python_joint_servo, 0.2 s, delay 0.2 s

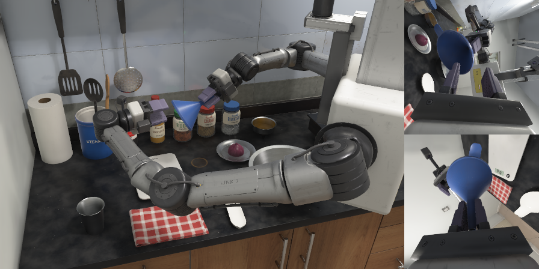R joints 76 53 -75 128 64 -40 -60, 485 -85 273, 46 75 -48, -35 -34 -87, 17. L joints 65 14 -51 55 145 -98 -10, 577 34 272, -60 -80 3, -26 23 94, 46. Torso joints 368. Base. Camera 26 929 849, 36 -77 -54, -90 -43 1
right.servo_j([1.320, 0.922, -1.302, 2.231, 1.125, -0.691, -1.039])
right.gripper.move(0.017)
left.servo_j([1.143, 0.252, -0.889, 0.952, 2.527, -1.713, -0.183])
left.gripper.move(0.046)
torso.move(0.368)
base.move(0.000, 0.000, 0.000)

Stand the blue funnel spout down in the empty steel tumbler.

right.servo_j([1.318, 0.922, -1.302, 2.231, 1.124, -0.691, -1.037])
right.gripper.move(0.014)
left.servo_j([1.148, 0.259, -0.917, 0.972, 2.547, -1.690, -0.186])
left.gripper.move(0.040)
